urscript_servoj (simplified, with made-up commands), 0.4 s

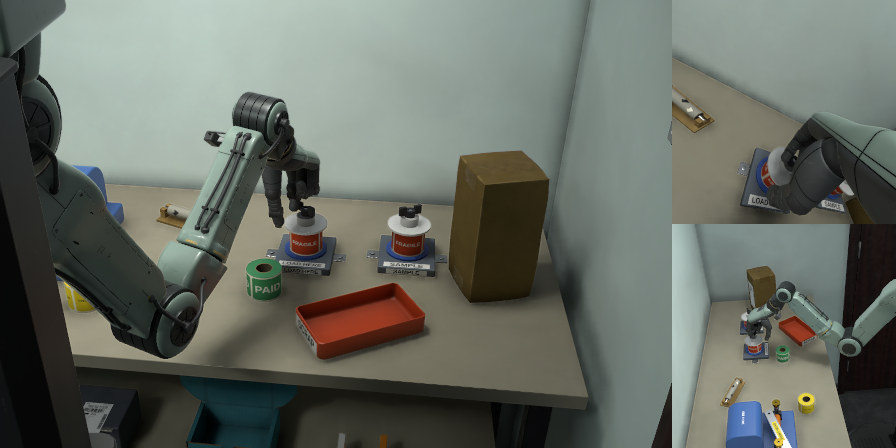R joints 29 23 109 3 -95 -4, 618 -259 1010, 0 0 -100, 92 -40 0, 25, tips 19 24 148, 20 85 149, 7 52 90, -13 48 79. Torso joints 683. Base. Camera -583 -326 1668, 87 -2 -50, -1 -100 1
servoj([0.4994, 0.4074, 1.8941, 0.0550, -1.6552, -0.0664])
rq_move(199)
set_thumb([0.019, 0.024, 0.148])
set_index([0.020, 0.085, 0.149])
set_middle([0.007, 0.052, 0.090])
set_ring([-0.013, 0.048, 0.079])
set_torso([0.683])
set_base([0.000, 0.000, 0.0000])

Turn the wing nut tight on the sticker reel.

servoj([0.5267, 0.4541, 1.8118, 0.0730, -1.6212, -0.0899])
rq_move(195)
set_thumb([0.020, 0.025, 0.148])
set_index([0.019, 0.088, 0.150])
set_middle([0.008, 0.052, 0.089])
set_ring([-0.013, 0.049, 0.079])
set_base([0.000, 0.000, 0.0002])
